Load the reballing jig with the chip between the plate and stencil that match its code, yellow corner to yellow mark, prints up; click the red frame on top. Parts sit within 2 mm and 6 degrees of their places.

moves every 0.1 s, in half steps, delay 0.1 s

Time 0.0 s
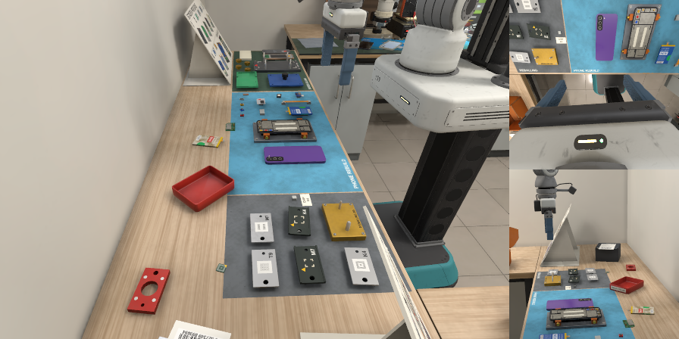C537 R540560411500600499488501599110e596437449

hold
B502500504
B509500515
B518501533
R496502497 B526501552
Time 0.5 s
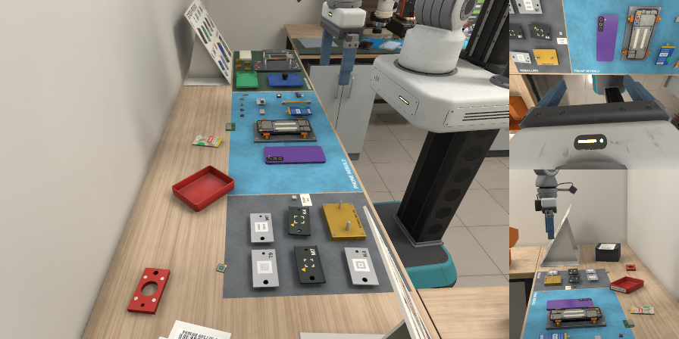C537 R538560408499600499485501599110e593437447

B533502569
R502500499 B540503584
B544505595
R500502496 B545504601
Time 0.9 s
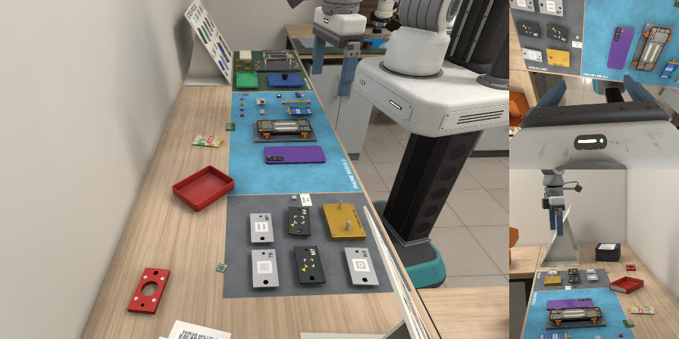C537 R533561387500600499467501595110e582437438

B542505602
B542510591
B536510574
B525506554
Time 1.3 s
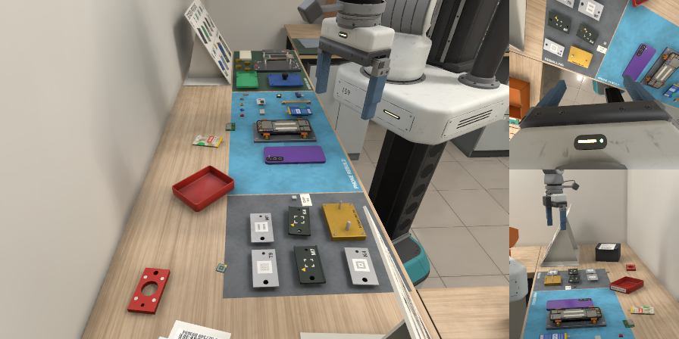C537 R537561365500600500448500585110e572437425

R503492514 B516509529
B507514499
R497504495
R501498506
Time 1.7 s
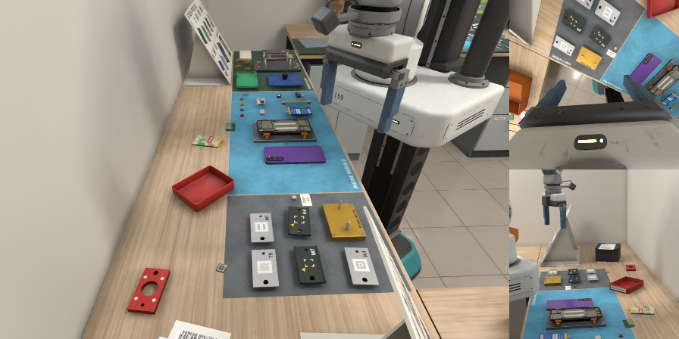C537 R538561362500600499443501582110e570437422

hold
hold
hold
hold
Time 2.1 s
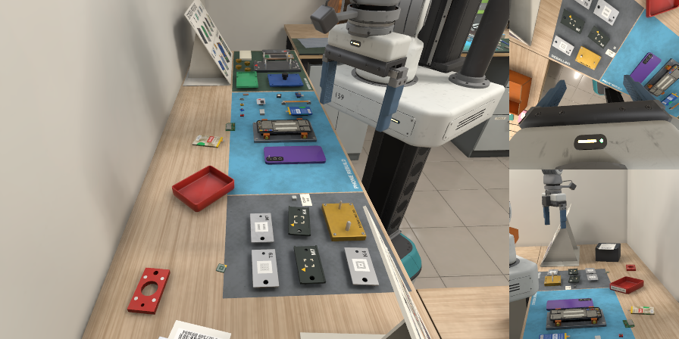C537 R538561363500600499443501582110e570437422

hold
hold
hold
hold
R497512499500492500460 B500500500
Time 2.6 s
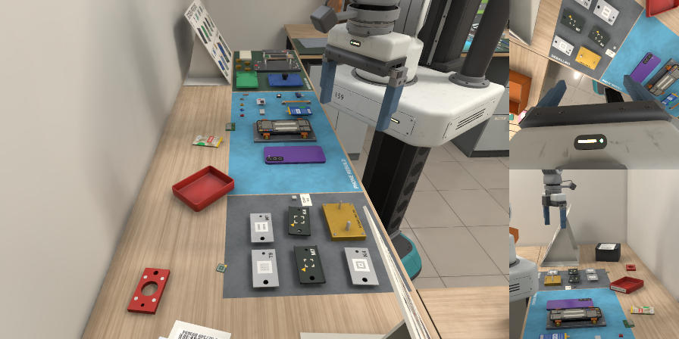C537 R538560363500600499443501582110e570437422

R493528499502482499460
R488548499502470499460
R481564494500458500460
R479582493500448500460
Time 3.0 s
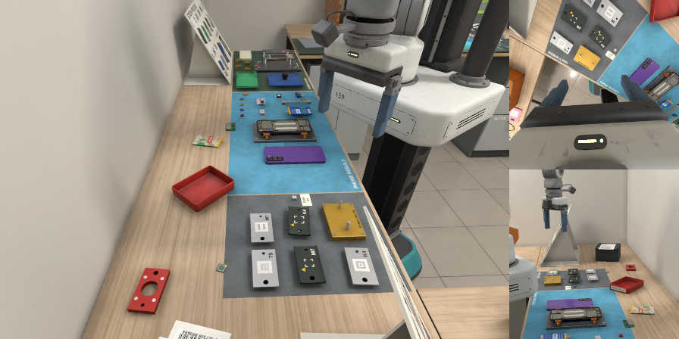C537 R537568362500600500431500572092e565440415

R477594493500440500468
R474598493500438500500
R473598491500438500500
R469594491500448500500
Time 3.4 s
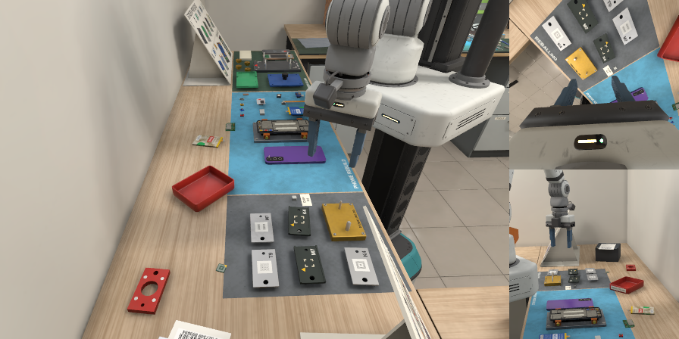C537 R531588361500600500407500537056e554450399

R466588490498462501500
R463574489498476501500
R466558490498486501500
R474540493
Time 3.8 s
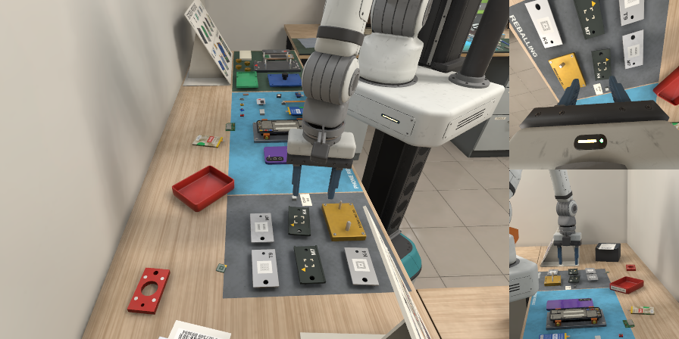C537 R524605358500600500401500512056e544462388

R485526496500498500500
R492512497
hold
hold
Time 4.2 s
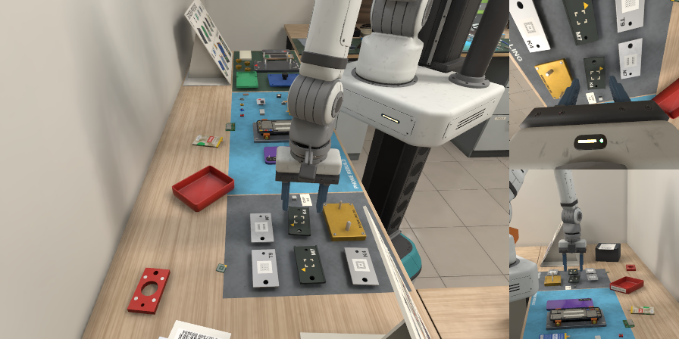C537 R521610357500600500401500510056e541465386

hold
hold
R498512501500500500495
R496526502
R497536504
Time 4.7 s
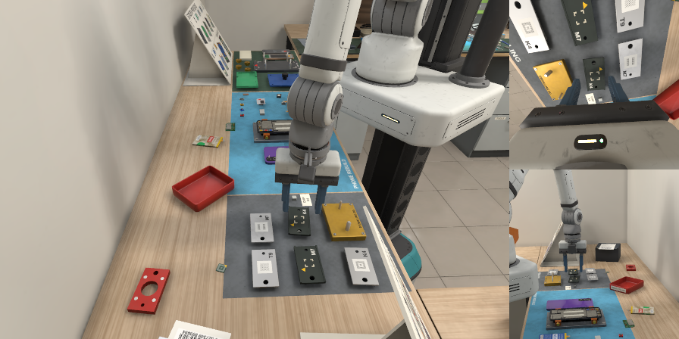C537 R521613358500600500401500510051e540467385

R499538503
R500530500
R500520500
hold
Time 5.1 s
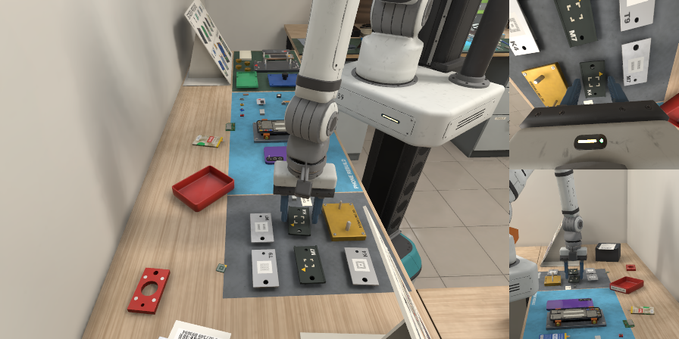C537 R520619358500600500401500510051e537472382

R500502500
hold
R500500500500500500485
hold
hold
